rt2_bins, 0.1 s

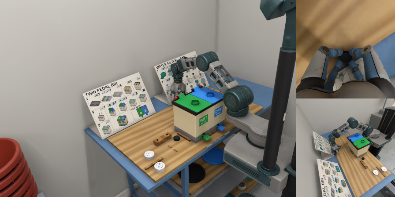R 715 -57 35, 0 0 -100, 100 9 0, 33, tips 0 -25 157, 26 0 157, 0 27 157, -26 0 157. Base. Camera -431 1003 926, 72 -50 -48, -61 -79 -10

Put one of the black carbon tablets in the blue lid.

0 128 128 128 128 128 128 228 128 128 128 128 128 128 128 128 128 128 128 128 128 128 128
